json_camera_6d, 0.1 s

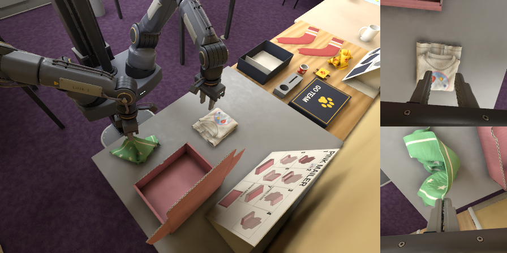R -231 39 773, -16 66 73, 36 73 -58, 2. L 66 -91 792, -2 55 83, -68 -62 39, 35. Base. Camera 832, 2 -55 -83
{"right": {"position": [-0.231, 0.039, 0.773], "rotation": [0.919, -0.173, 0.355, 0.361, 0.729, -0.581], "gripper": 0.002}, "left": {"position": [0.066, -0.091, 0.792], "rotation": [-0.731, 0.562, -0.388, -0.683, -0.616, 0.393], "gripper": 0.035}, "base": [0.000, 0.000, 0.000]}

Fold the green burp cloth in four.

{"right": {"position": [-0.235, 0.041, 0.762], "rotation": [0.883, -0.284, 0.374, 0.455, 0.712, -0.535], "gripper": 0.000}, "left": {"position": [0.066, -0.091, 0.792], "rotation": [-0.731, 0.562, -0.388, -0.683, -0.616, 0.393], "gripper": 0.035}, "base": [0.000, 0.000, 0.000]}
